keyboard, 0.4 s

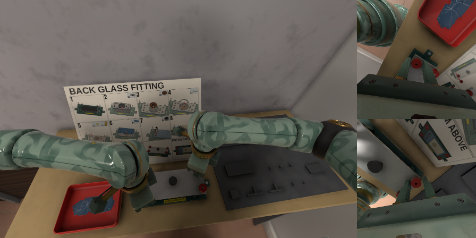R 68 482 210, 0 100 -1, 42 1 91, 31. L -100 481 129, 1 100 -1, -48 1 88, 31. Base. Head -7 49. Camera 546, 0 75 66, 100 0 0

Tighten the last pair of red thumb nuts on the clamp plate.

R> r1 q44 x31 L> q44 x31
